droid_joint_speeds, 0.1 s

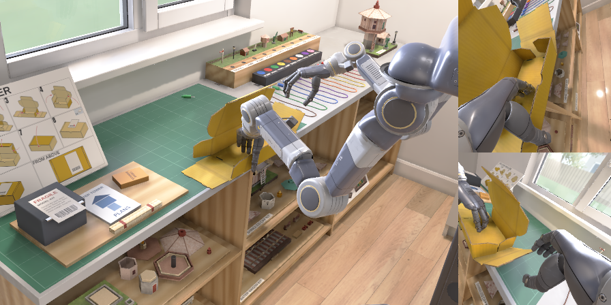R joints 32 32 -10 79 58 -82 -45, 569 -244 877, 15 37 -91, 80 50 34, 51, tips 15 14 124, 21 80 125, 3 80 125, -13 81 121, -28 82 110. L joints 7 29 -25 79 30 -75 -33, 531 46 779, -1 4 -100, -62 79 4, 93, tips 15 5 124, 21 -103 125, 4 -103 125, -13 -104 122, -28 -102 103. Torso joints 547. Base. Camera -199 1167 1572, 51 -70 -50, -78 -62 6

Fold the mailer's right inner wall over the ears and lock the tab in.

[0.20, -0.07, 0.11, -0.29, 0.51, -0.24, -1.07, 0.45, 0.000, 0.000, 0.000, 0.000, 0.000, 0.000, 0.000, 0.000, 0.000, 0.000, 0.011, 0.000, 0.000, 0.000, 0.000, 0.00, 0.00, 0.00, 0.00, 0.00, 0.00, 0.00, 0.18, 0.000, 0.000, 0.000, 0.000, 0.000, 0.000, 0.000, 0.000, 0.000, 0.000, 0.000, 0.000, 0.000, 0.000, 0.000, 0.000, 0.000, 0.000, 0.00]
